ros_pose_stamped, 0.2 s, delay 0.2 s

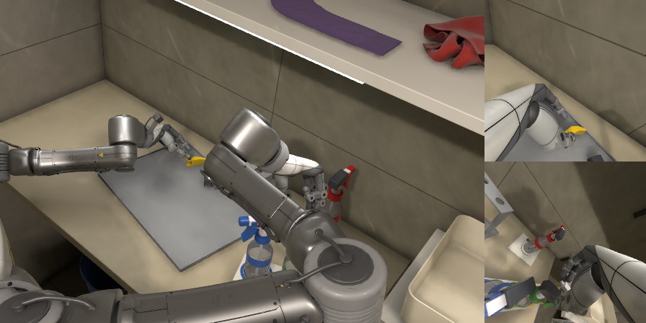R 653 -181 270, 1 -43 -90, 100 -3 2, 34, tips 14 25 134, 26 76 136, 7 76 135, -11 44 71. L 738 324 54, 58 -53 -62, -57 -81 15, 16, tips 15 -28 134, 17 -74 135, 7 -47 80, -11 -43 71. Base. Camera 29 -606 976, 55 55 -63, 75 -65 10
right_pose: {position: {x: 0.6533, y: -0.1806, z: 0.2700}, orientation: {x: 0.702, y: 0.677, z: -0.150, w: 0.161}}
right_gripper: {position: 0.0343}
right_thumb: {thumb_x: 0.0144, thumb_y: 0.0254, thumb_z: 0.1342}
right_index: {index_x: 0.0255, index_y: 0.0759, index_z: 0.1356}
right_middle: {middle_x: 0.0069, middle_y: 0.0758, middle_z: 0.1354}
right_ring: {ring_x: -0.0109, ring_y: 0.0435, ring_z: 0.0715}
left_pose: {position: {x: 0.7376, y: 0.3244, z: 0.0538}, orientation: {x: 0.868, y: -0.239, z: 0.388, w: 0.196}}
left_gripper: {position: 0.0162}
left_thumb: {thumb_x: 0.0149, thumb_y: -0.0281, thumb_z: 0.1338}
left_index: {index_x: 0.0167, index_y: -0.0737, index_z: 0.1349}
left_middle: {middle_x: 0.0068, middle_y: -0.0474, middle_z: 0.0804}
left_ring: {ring_x: -0.0107, ring_y: -0.0434, ring_z: 0.0713}
base: {forward: 0.0000, left: 0.0000, turn_left: 0.000}

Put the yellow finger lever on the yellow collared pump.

right_pose: {position: {x: 0.6535, y: -0.1809, z: 0.2700}, orientation: {x: 0.702, y: 0.677, z: -0.150, w: 0.161}}
right_thumb: {thumb_x: 0.0143, thumb_y: 0.0254, thumb_z: 0.1342}
right_index: {index_x: 0.0256, index_y: 0.0759, index_z: 0.1356}
right_ring: {ring_x: -0.0109, ring_y: 0.0432, ring_z: 0.0708}
left_pose: {position: {x: 0.7448, y: 0.3141, z: 0.0300}, orientation: {x: 0.869, y: -0.238, z: 0.390, w: 0.190}}
left_gripper: {position: 0.0158}
left_thumb: {thumb_x: 0.0149, thumb_y: -0.0284, thumb_z: 0.1338}
left_index: {index_x: 0.0171, index_y: -0.0727, index_z: 0.1348}
left_middle: {middle_x: 0.0067, middle_y: -0.0476, middle_z: 0.0806}
left_ring: {ring_x: -0.0107, ring_y: -0.0434, ring_z: 0.0709}
base: {forward: -0.0001, left: 0.0000, turn_left: 0.000}
